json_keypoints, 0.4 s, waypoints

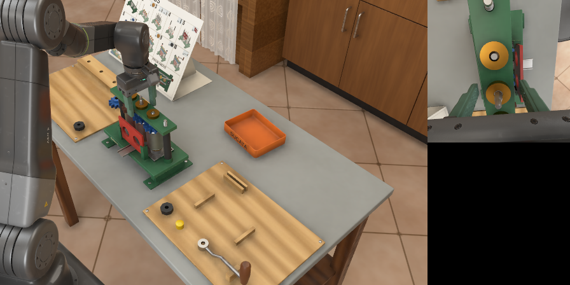R 561 206 177, 0 0 -100, -99 12 0, 66. Base. Camera -76 -620 994, 55 48 -68, 66 -75 1
{"arm": {"points": [561.5, 206.6, 296.5, 604.2, 201.0, 176.5, 518.7, 211.5, 176.5]}, "base": [0.0, 0.0, 0.000]}

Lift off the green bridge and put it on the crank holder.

{"arm": {"points": [561.8, 205.5, 297.0, 578.6, 203.3, 177.0, 545.0, 207.3, 177.0]}, "base": [0.1, 0.0, 0.000]}
